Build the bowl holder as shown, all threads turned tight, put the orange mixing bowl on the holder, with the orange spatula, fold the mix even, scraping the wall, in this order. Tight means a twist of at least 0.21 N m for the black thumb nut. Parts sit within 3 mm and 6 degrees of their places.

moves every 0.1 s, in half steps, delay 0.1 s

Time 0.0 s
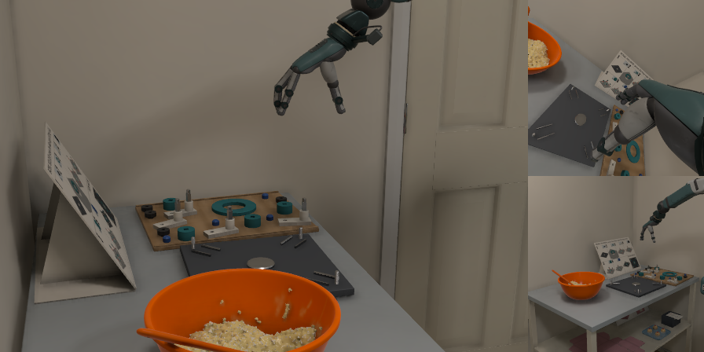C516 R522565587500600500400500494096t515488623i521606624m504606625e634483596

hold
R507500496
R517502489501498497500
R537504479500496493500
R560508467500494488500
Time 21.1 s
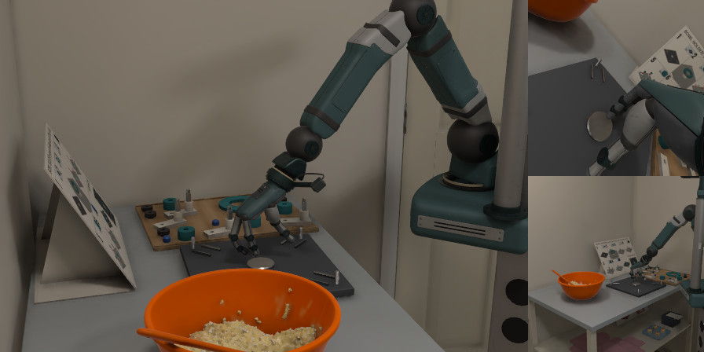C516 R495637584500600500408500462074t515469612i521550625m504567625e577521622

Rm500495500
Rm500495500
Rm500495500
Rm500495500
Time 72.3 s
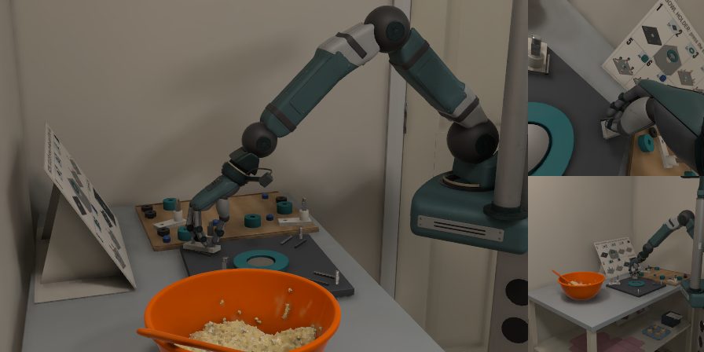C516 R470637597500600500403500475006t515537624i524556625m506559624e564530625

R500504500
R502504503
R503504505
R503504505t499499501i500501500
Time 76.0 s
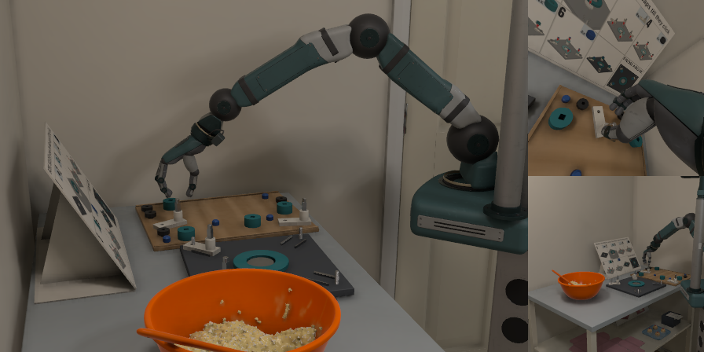C516 R448626648500600500400500507033t515523624i524571625m507571625e558535643

hold
R500500504
hold
hold
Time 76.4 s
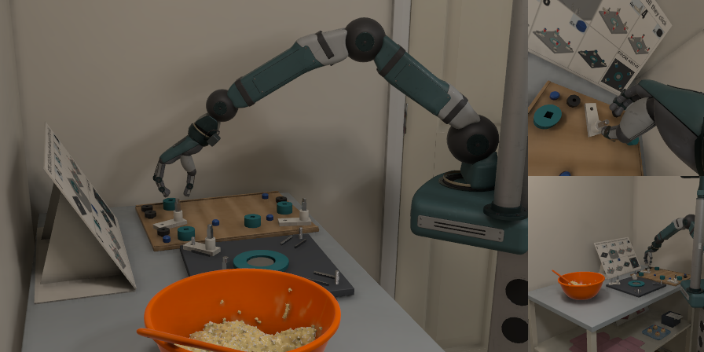C516 R447627651500600500400500509033t515523624i524571625m507571625e556537645

hold
hold
R500508500
R500518500
R501532502500500500500
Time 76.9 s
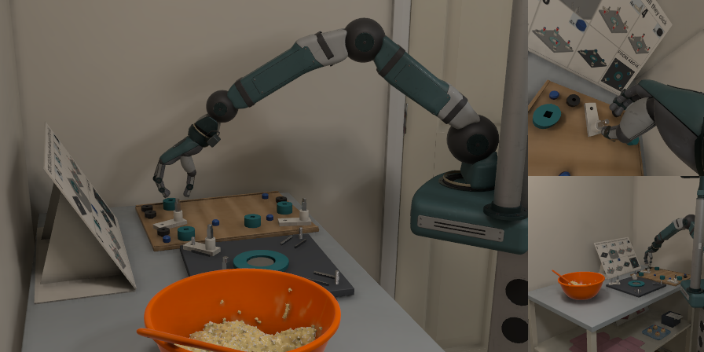C516 R447628651500600500400500509033t515523624i524571625m507571625e555537646

R501542502
R501548502
R501546502
R500534500
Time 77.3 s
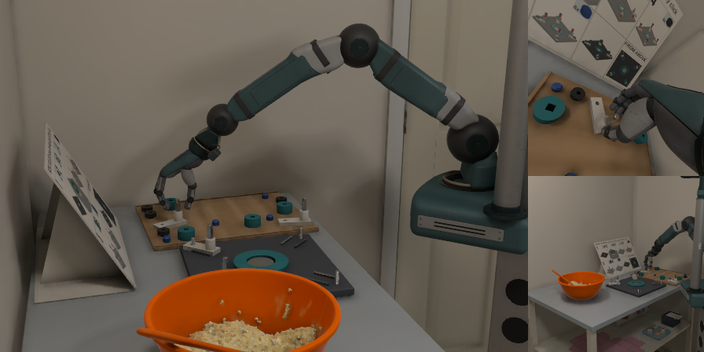C516 R447638652500600500400500509033t515523624i524571625m507571625e552541646

R500522500
hold
hold
hold
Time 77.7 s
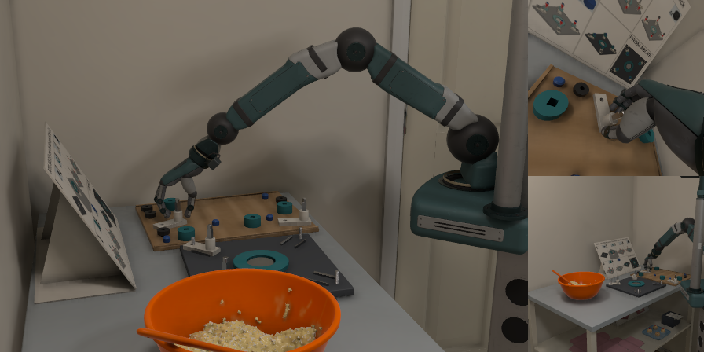C516 R447641652500600500400500509033t515523624i524571625m507571625e551543646

R500500500t500505500i500496500m500495500
hold
Rt500505500i500496500m500495500
Rt500504500i500496500m500494500
Rt500504500i500496500m500495500
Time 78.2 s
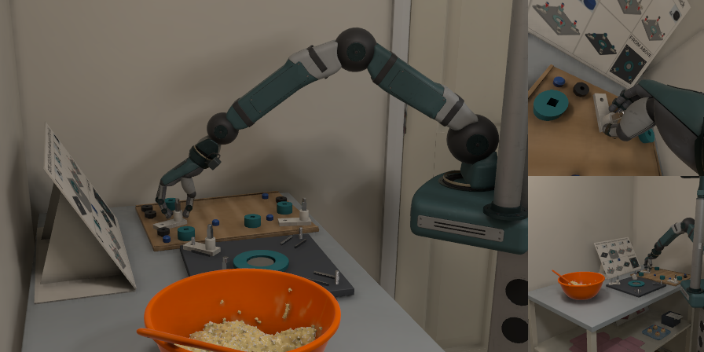C516 R447641652500600500400500509023t515528624i524566625m507566625e551543646

Rt500504500i500496500m500494500
Rt500504500i500496500m500494500
Rt500499500i500496500m500499500
Rt500501499i500500501m499498499
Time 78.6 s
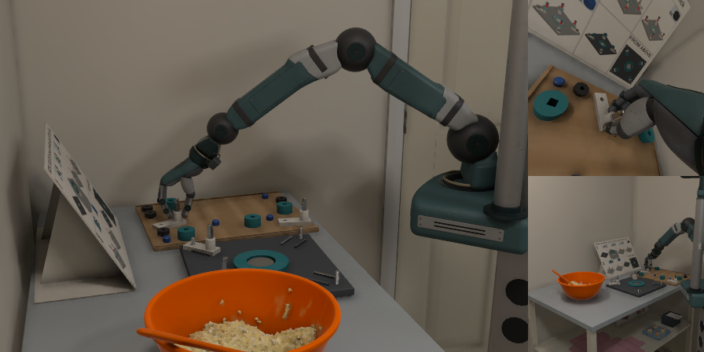C516 R447641652500600500400500509017t515530625i524563625m507561626e551543646

Rt500506498i500500499m499497498
Rt501510498i499499499m499496498
Rt500507499m500497499
hold
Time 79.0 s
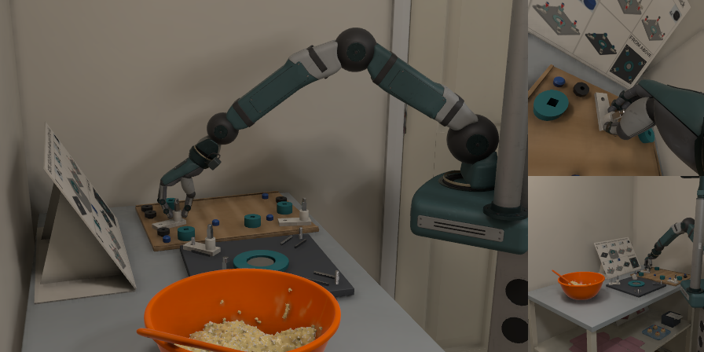C516 R447641652500600500400500509015t516531624i524563625m506561625e551543646

Ri500497500m500496499
Ri500497499
hold
hold
R500488500t500506498
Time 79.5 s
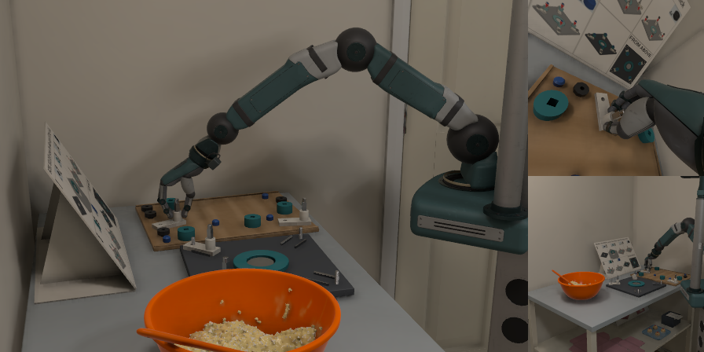C516 R447641652500600500400500509015t516531625i524562625m506560626e551543646

R502474499
R503452498t499507498
R510438494m500496498
R527442479500496500500
